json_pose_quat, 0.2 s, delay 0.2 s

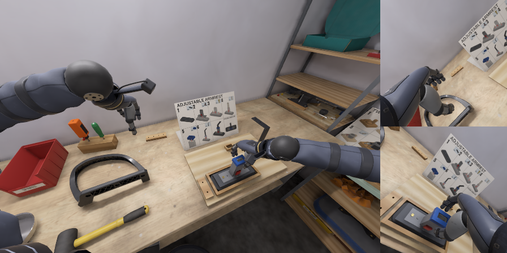R 490 -167 163, 1 0 -100, 86 50 1, 51, tips 15 14 124, 24 79 125, 7 79 126, -10 41 65, -21 39 59. L 451 248 360, 0 0 -100, -95 -31 0, 64, tips 15 -7 124, 21 -86 126, 4 -86 125, -13 -87 122, -28 -89 109. Base. Head 7 41. Camera 134 11 649, 75 10 -66, 13 -99 0
{"right": {"position": [0.490, -0.167, 0.163], "rotation": [0.004, 0.499, 0.867, 0.002], "gripper": 0.051, "thumb": [0.015, 0.014, 0.124], "index": [0.024, 0.079, 0.125], "middle": [0.007, 0.079, 0.126], "ring": [-0.010, 0.041, 0.065], "little": [-0.021, 0.039, 0.059]}, "left": {"position": [0.451, 0.248, 0.360], "rotation": [0.001, -0.808, 0.589, -0.001], "gripper": 0.064, "thumb": [0.015, -0.007, 0.124], "index": [0.021, -0.086, 0.126], "middle": [0.004, -0.086, 0.125], "ring": [-0.013, -0.087, 0.122], "little": [-0.028, -0.089, 0.109]}, "base": [0.000, 0.000, 0.000], "head": [0.129, 0.719]}

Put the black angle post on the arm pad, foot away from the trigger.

{"right": {"position": [0.491, -0.169, 0.180], "rotation": [0.004, 0.503, 0.865, 0.002], "gripper": 0.050, "middle": [0.007, 0.080, 0.126], "ring": [-0.010, 0.041, 0.066], "little": [-0.021, 0.039, 0.060]}, "left": {"gripper": 0.065, "index": [0.021, -0.087, 0.126], "middle": [0.004, -0.086, 0.126], "ring": [-0.012, -0.087, 0.122]}}
